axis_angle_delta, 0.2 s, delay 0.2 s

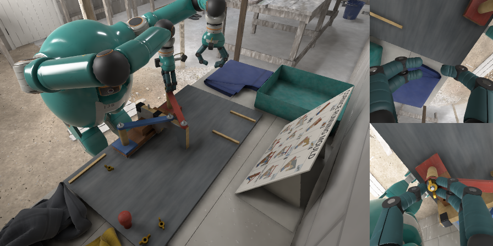R 324 139 149, 0 -1 -100, 86 -51 0, 15, tips 0 -16 145, 12 17 146, -12 16 147. L 428 305 204, 0 -1 -100, -94 -35 1, 28, tips 0 24 129, 12 -22 131, -12 -22 131. Base. Camera 871 -473 686, -45 59 -67, 81 59 -2

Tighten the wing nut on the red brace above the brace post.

right gripper: 0.0; thumb: 0.0 2.3 -1.0; index: 0.0 -1.8 -0.7; middle: 0.0 -1.8 -0.7
left gripper: 2.9; thumb: 0.0 0.0 0.0; index: 0.0 0.0 0.0; middle: 0.0 0.0 0.0
